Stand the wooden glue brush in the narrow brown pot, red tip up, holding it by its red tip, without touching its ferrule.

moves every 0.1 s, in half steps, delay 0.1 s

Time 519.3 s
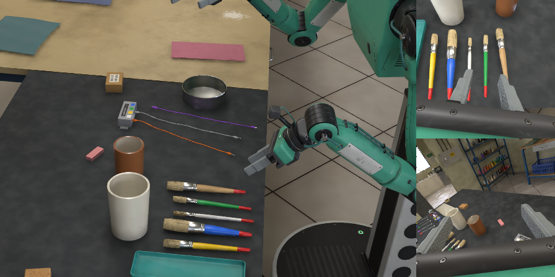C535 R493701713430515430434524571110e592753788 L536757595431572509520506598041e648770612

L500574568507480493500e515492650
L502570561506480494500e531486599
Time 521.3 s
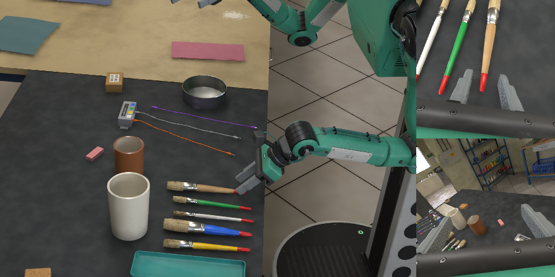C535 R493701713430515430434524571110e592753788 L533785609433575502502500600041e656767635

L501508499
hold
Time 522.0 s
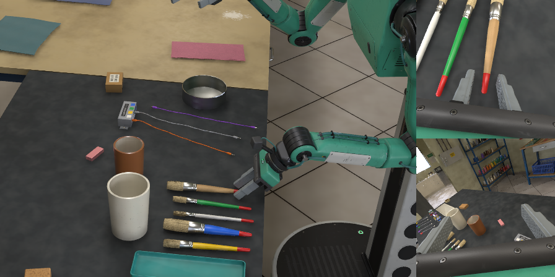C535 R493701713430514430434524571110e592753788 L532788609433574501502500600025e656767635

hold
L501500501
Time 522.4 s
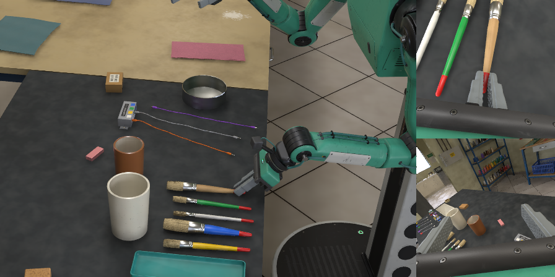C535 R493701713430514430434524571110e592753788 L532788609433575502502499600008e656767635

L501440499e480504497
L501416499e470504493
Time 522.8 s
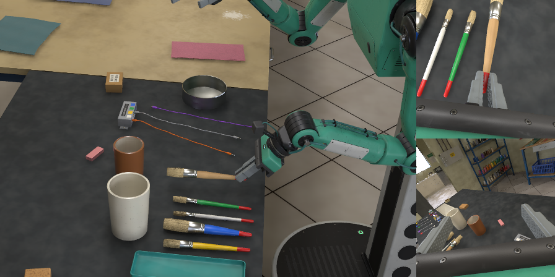C535 R493701713430514430434524571110e592753788 L532774609434575502502499600008e652768635

L501420499e453506493
L501444499e463504494
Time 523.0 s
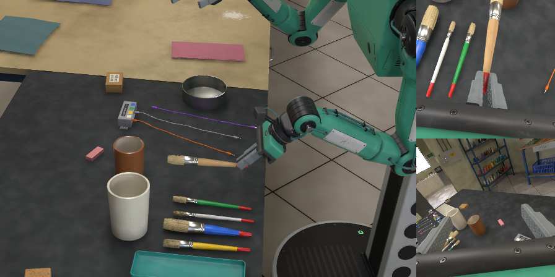C535 R493701713430514430434524571110e593753788 L532762609434575502502499600008e644769634

L501470499
L501488499
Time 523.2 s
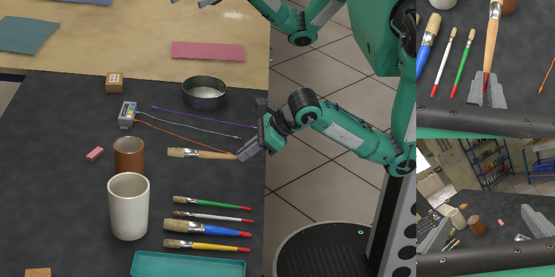C535 R493701713430514430434524571110e593753788 L532758609434575502502499600008e642769633

hold
hold
hold
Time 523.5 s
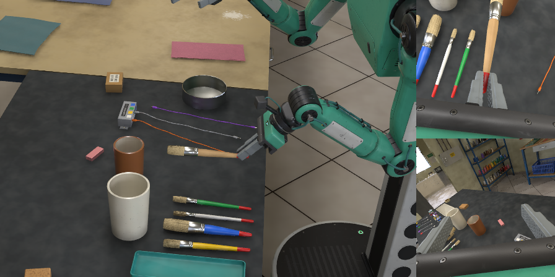C535 R493701713430514430434524571110e593753788 L532758609434575502502499600008e642769633

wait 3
L497486500492510503500
L493472501480518503500e476502487
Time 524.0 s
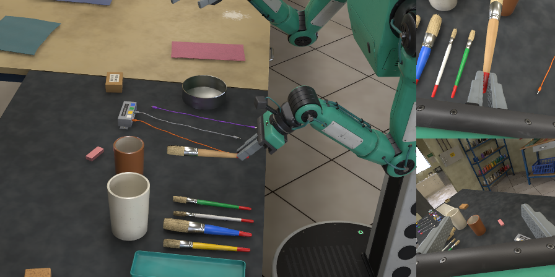C535 R493701713430514430434524571110e593753788 L532758609434575502503500600008e642769633

L487462501475524503500e462502493
L483460503475526503500e459502476
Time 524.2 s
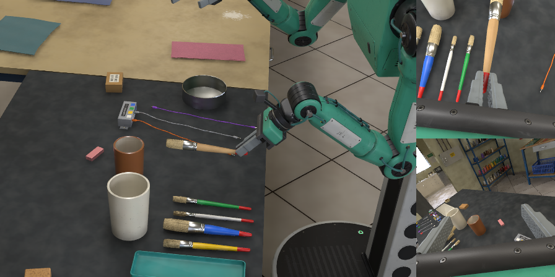C535 R493701713430514430434524571110e592753788 L530753610433574501513511598008e638770631

L479460501473526504500
L479462501472528503500
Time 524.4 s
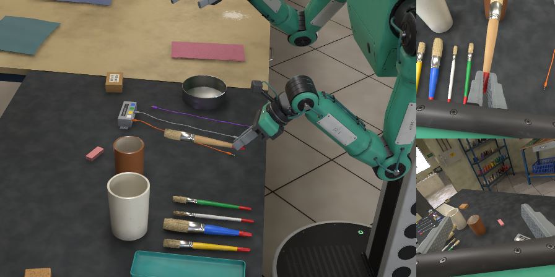C535 R493701713430514430434524571110e592753788 L528750610432574500520519596008e635770629

L477462503473528501500
L476462504473526501500
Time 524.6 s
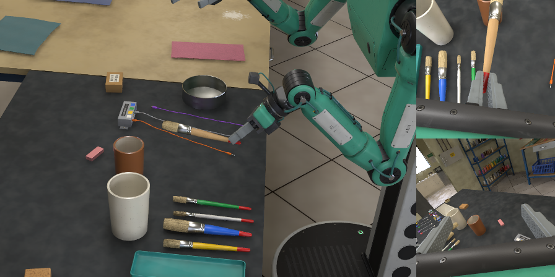C535 R493701713430514430434524571110e592753788 L525745610432573499533531589008e629770621

L473464504472526503500
L470466504472528503500e452490441
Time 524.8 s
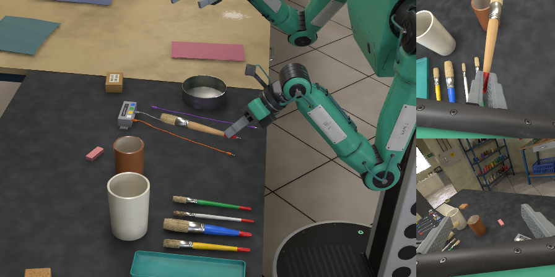C535 R493701713430514430434524571110e592753788 L522741611431572498540541582008e624769616

L470466504473528501500e449486441
L469466503473526501500e448484448
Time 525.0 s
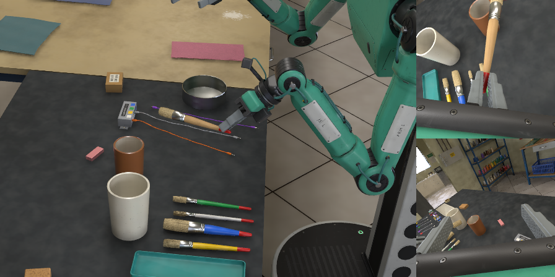C535 R493701713430514430434524571110e592753788 L519739612431572498547547575008e621769612

L466466506473526501500e449480441
L466468506473526501500e449474435
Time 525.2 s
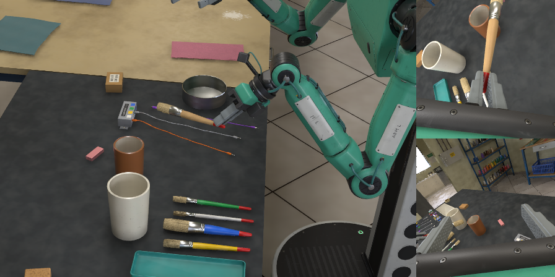C535 R493701713430514430434524571110e593753788 L514734612430571497555556562008e612766603

L466470506473526501500e449474444
L465470507472526503500
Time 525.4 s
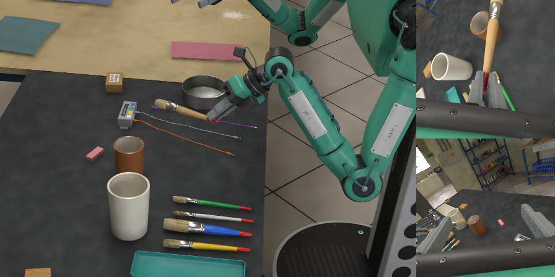C535 R493701713430514430434524571110e593753788 L511732613430571497559561553008e610764599

L463472506470526501500
L463472506472526500500
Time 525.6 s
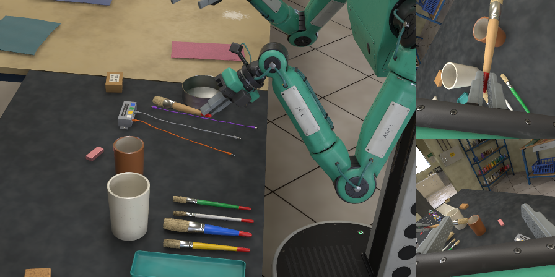C535 R493701713430515430434524571110e592754788 L507729614429570496563567540008e604762595

L463472506472526500500
L463474506472526500500
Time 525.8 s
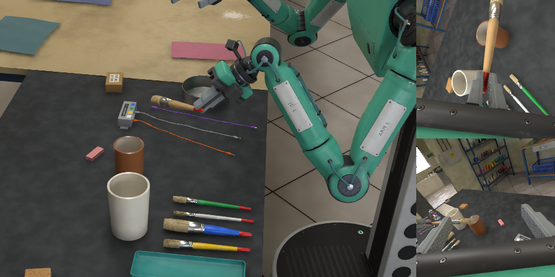C535 R493701713430514430434524571110e592753788 L502725615428570495567571522008e596756589

L462476507472526500500
L462476507473526501500e459462468
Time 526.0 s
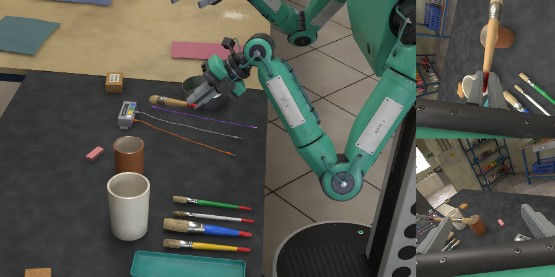C535 R493701713430514430434524571110e592753788 L497723615428569494569572507008e591753586

L463476506472526500500
L463478506472524500500
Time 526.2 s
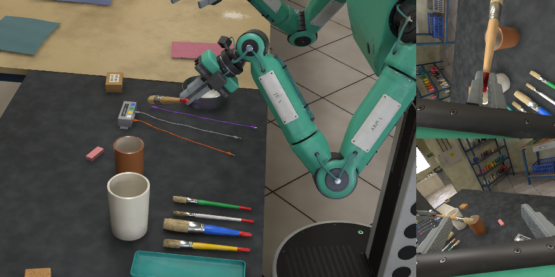C535 R493701713430514430434524571110e593753788 L493720616428569494569572493008e587748582

L463478506472524500500
L463480506472526500500
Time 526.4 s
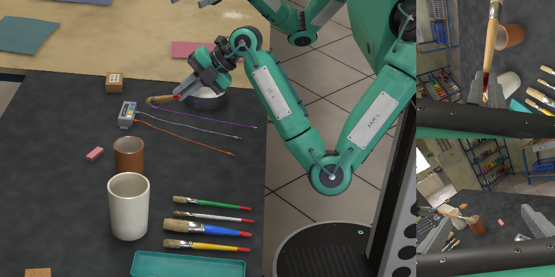C535 R493701713430514430434524571110e593753788 L488718617427568493568570479008e583745580

L465480507470526499500
L465482507470524499500
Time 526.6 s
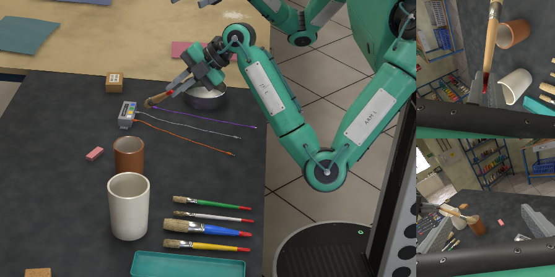C535 R493701713430514430434524571110e593753788 L485717618427568492566568468008e581743579

L466482506470524499500
L466484506470524499500
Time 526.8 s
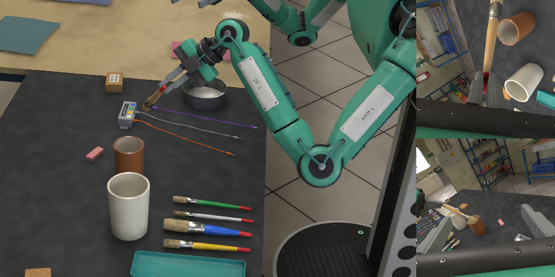C535 R493701713430514430434524571110e593753788 L480715618426567491562562451008e575737577

L469484506470526499500
L470486504470524499500e474460483
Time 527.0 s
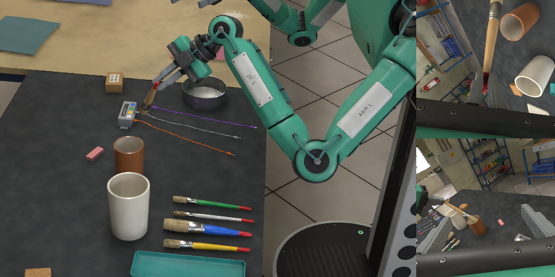C535 R493701713430514430434524571110e593753788 L477714619426567490559557442008e574735576

L470486504470524499500
L470486504472524497500
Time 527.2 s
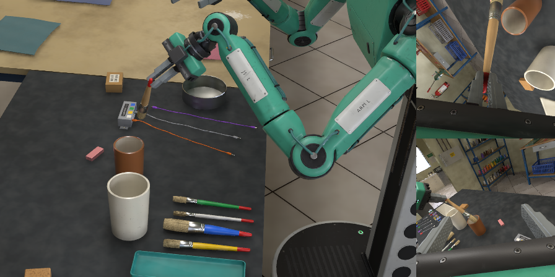C535 R493701713430514430434524571110e593753788 L473712620426566489553549431008e571731574

L473488504472524497500e480478503
L476490504470524499500e482480504
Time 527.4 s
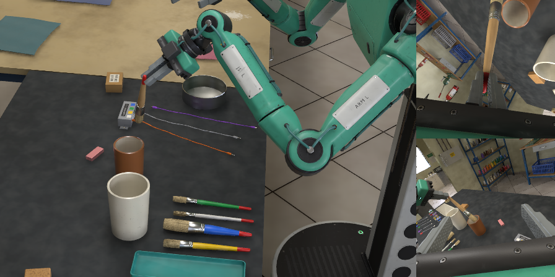C535 R493701713430514430434524571110e593753788 L470711620425566489547540421008e569727573

L479492504469524497500
L480492503469524497500
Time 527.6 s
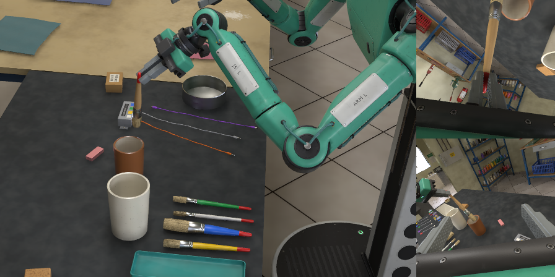C535 R493701713430515430434524571110e593753788 L467710621425565488538527412008e566723573

L483492503470524496500
L486494503472522497500
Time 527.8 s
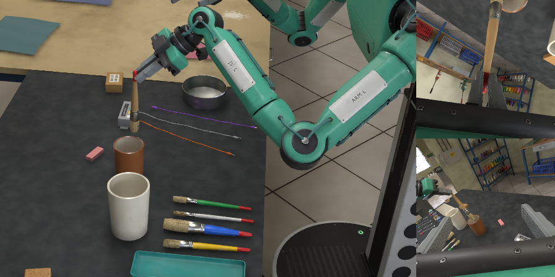C535 R493701713430514430434524571110e593753788 L464710621425564487530516406008e564720572

L489496500475518497500
L494496500482514499500
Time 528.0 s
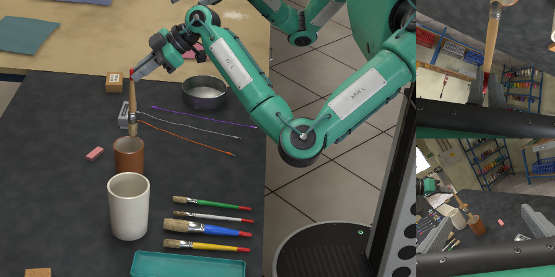C535 R493701713430514430434524571110e593753788 L463710622424564486523506403008e563717572

L499496499490508499500
hold
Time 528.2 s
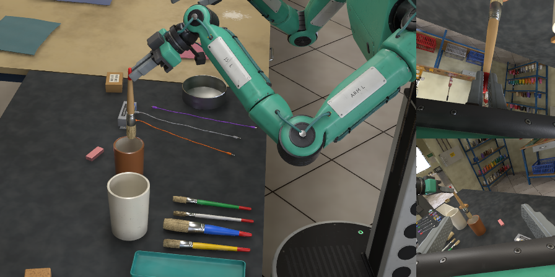C535 R493701713430514430434524571110e593753788 L462709622424564486520502402008e563716571

L503498500
hold
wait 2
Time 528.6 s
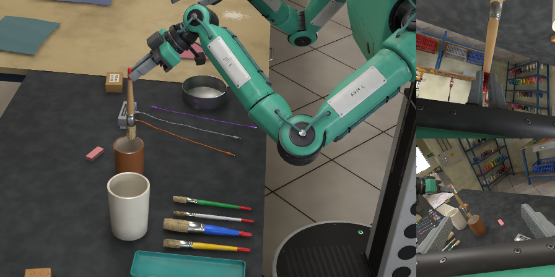C535 R493701713430514430434524571110e593753788 L462709622424564486520502402008e563716571

hold
L504496501
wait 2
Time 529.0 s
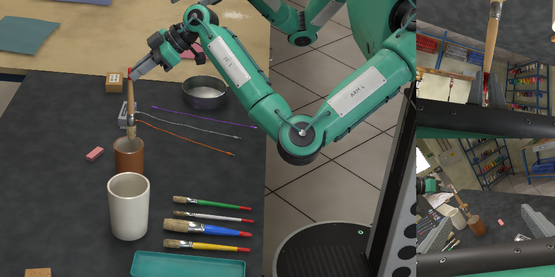C535 R493701713430514430434524571110e593753788 L462709622424564486520502402008e563716571

hold
L499524499
L496550499497500500500
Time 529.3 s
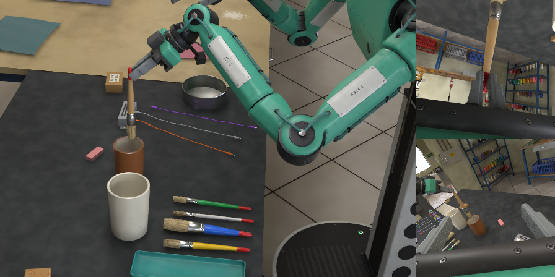C535 R493701713430514430434524571110e593753788 L462709622424564486520502402008e563716571

L496572499
L497578500e521530499
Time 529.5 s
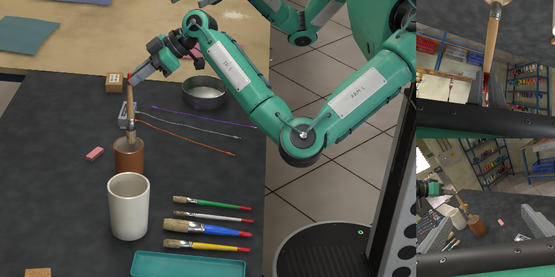C535 R493701713430515430434524571110e593753788 L461716622424564485520500402008e565720572

L500584500e524530499
L503580500e524530501
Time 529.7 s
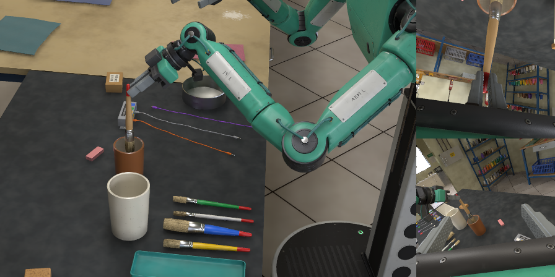C535 R493701713430515430434524571110e593753788 L461723622424564485520500402008e566722571

L506566500
L504546499
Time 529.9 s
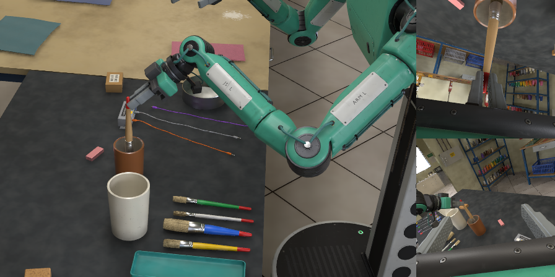C535 R493701713430514430434524571110e593753788 L461733622424564485520500402008e569725571

L503528500
L503516500
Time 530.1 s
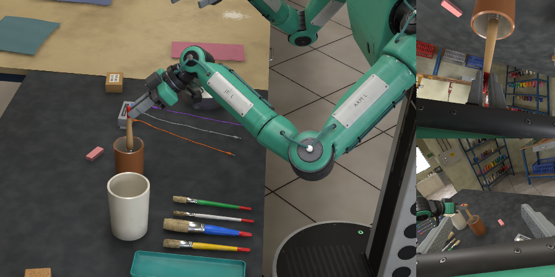C535 R493701713430514430434524571110e593753788 L461738622424564485520500402008e571728572

L503508500
L503508500
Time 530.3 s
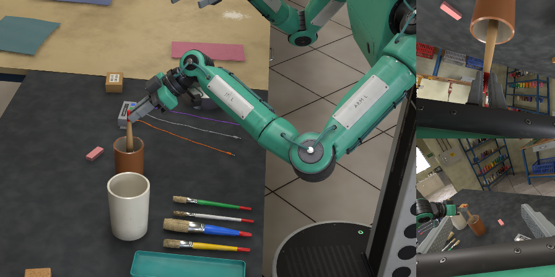C535 R493701713430514430434524571110e593753788 L461740622424563485520500402008e571728572

hold
hold
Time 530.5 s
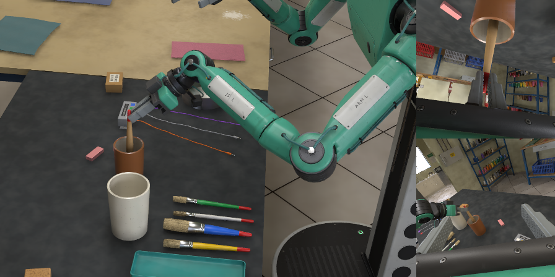C535 R494701713430514430434524571110e593753788 L461740622424563485520500402008e572729572

L501508499501502499540
L501508499501502499540
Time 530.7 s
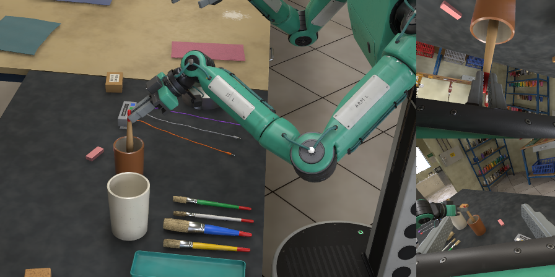C535 R493701713430514430434524571110e593753788 L461740622424563485520500402008e572729572

L501508499500500497540
L501496499501500499524
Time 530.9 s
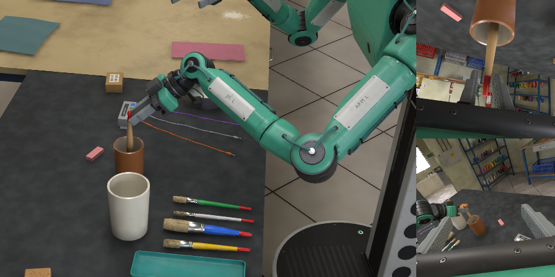C535 R493702713430515430434524571110e593753788 L461742622424563485519500402045e572729572

hold
L503496500
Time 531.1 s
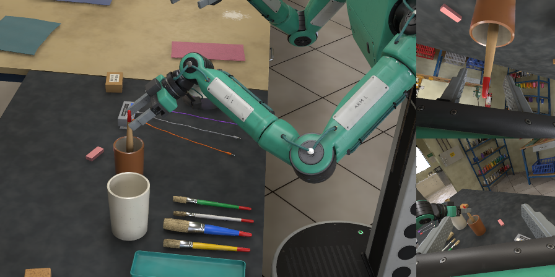C535 R493701713430515430434524571110e593753788 L461742622424564486519501402058e572729572

L504496501
L514486503
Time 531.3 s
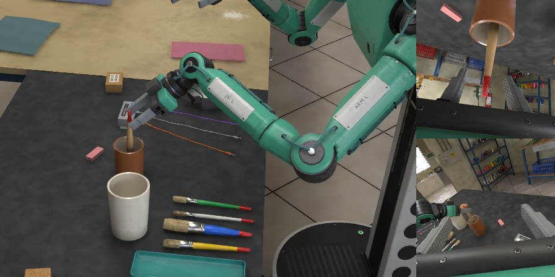C535 R493701713430514430434524571110e593753788 L461741622424564486519501402058e572729572

L527472504
L540458506
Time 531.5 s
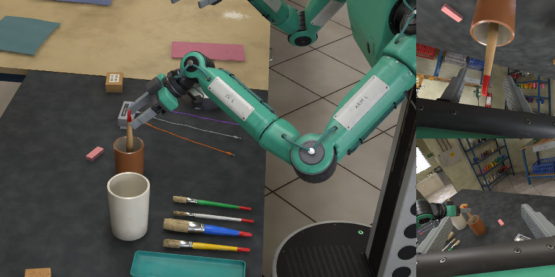C535 R493701713430515430434524571110e593753788 L462740622424564486519501402058e572729571

L547450507
L548448508
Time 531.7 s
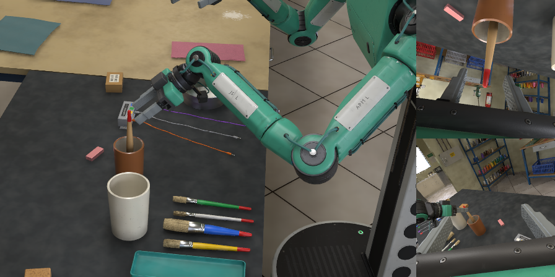C535 R493701713430514430434524571110e593753788 L466736623424564486519501402058e573729570

L547450510e496488490
L538460507e494488492
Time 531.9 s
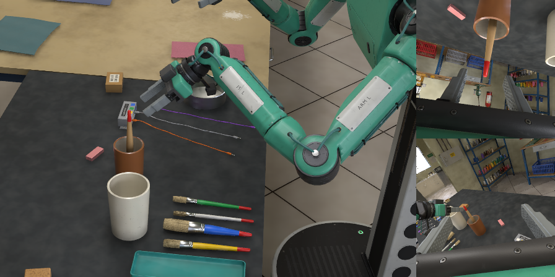C535 R493701713430514430433524571110e593753788 L471731624424564486519501402058e573728569

L528470506
L517484503
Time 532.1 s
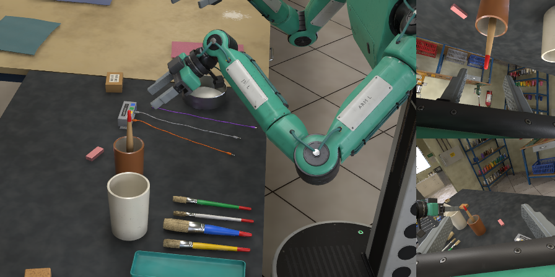C535 R493701713430514430434524571110e593753788 L475726625424564486519501402058e573727567

hold
hold
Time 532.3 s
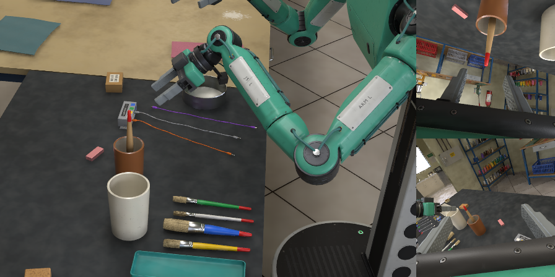C535 R493701713430514430434524571110e593753788 L477724625424564486519501402058e573726567

hold
hold
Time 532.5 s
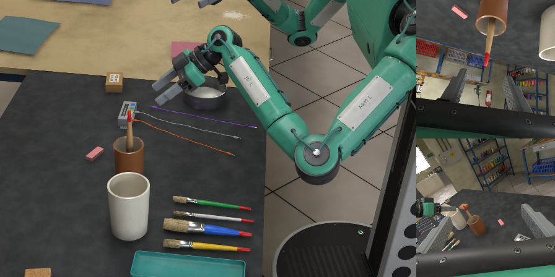C535 R493701713430514430434524571110e593753788 L477724625424564486519501402058e573726567

hold
hold
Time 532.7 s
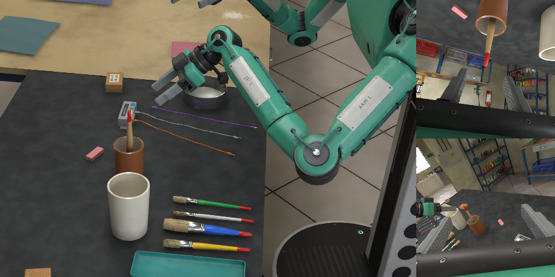C535 R493701713430514430434524571110e593753788 L477724625424564486519501402058e573726567

hold
hold
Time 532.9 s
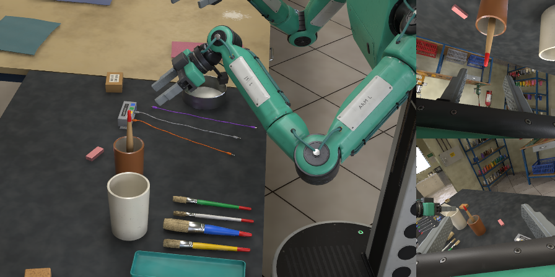C535 R493701713430514430434524571110e593753788 L477724625424564486519501402058e573726567

hold
